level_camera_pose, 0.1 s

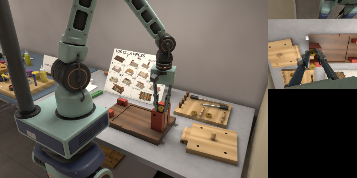R 119 491 797, 1 100 0, -96 0 29, 28. Base. Camera 1500, 0 45 89, 100 0 0
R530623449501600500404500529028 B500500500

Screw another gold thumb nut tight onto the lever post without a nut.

R530623449501600500426500567019
